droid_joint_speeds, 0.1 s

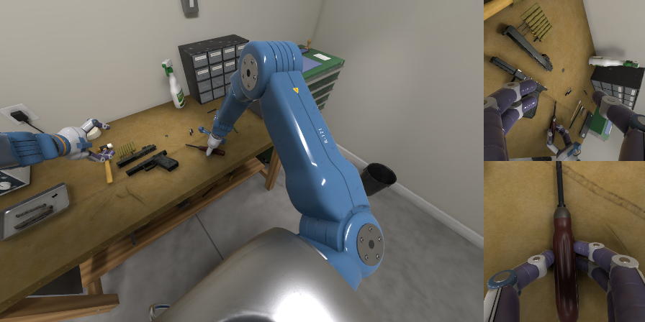R joints 126 12 92 29 -13 15, 660 -260 21, 39 16 -91, 57 -82 11, 22, tips 0 -20 145, 12 19 146, -12 19 146. L joints 138 -6 85 81 -30 75, 745 74 217, 60 -49 -63, 44 -46 77, 70, tips 0 44 144, 12 -43 145, -12 -43 145. Torso joints 724. Camera 139 -47 620, 48 -39 -79, -61 -79 1

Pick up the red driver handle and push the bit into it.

[0.00, 0.00, 0.01, 0.01, 0.00, -0.01, 0.94, 0.000, 0.000, 0.000, 0.000, 0.000, 0.000, 0.000, 0.000, 0.000, 0.01, 0.00, 0.01, 0.01, 0.00, -0.01, 0.44, 0.000, 0.000, 0.000, 0.000, 0.000, 0.000, 0.000, 0.000, 0.000, 0.000]
